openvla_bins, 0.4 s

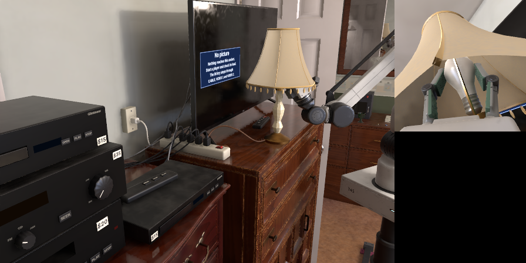R 322 -268 1263, -56 -81 -18, -21 -7 98, 55. Base. Camera 1693, -2 -95 -30

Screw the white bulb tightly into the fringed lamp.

129 127 127 130 168 140 106 128 128 128
